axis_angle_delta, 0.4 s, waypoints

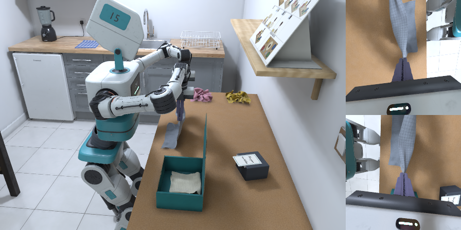R 375 -42 992, -1 0 -100, 100 0 -1, 2. L 375 201 992, -1 0 -100, -100 -1 1, 2. Base. Camera 458 -1298 1673, -8 88 -47, 100 10 0

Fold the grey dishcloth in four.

right position: 4.9 0.0 -3.1; rotation: 0.18 -0.98 0.09 0.3; gripper: 0.0
left position: 4.9 0.0 -3.1; rotation: -0.12 -0.99 0.06 0.3; gripper: 0.0
base: 0.0 0.0 0.0
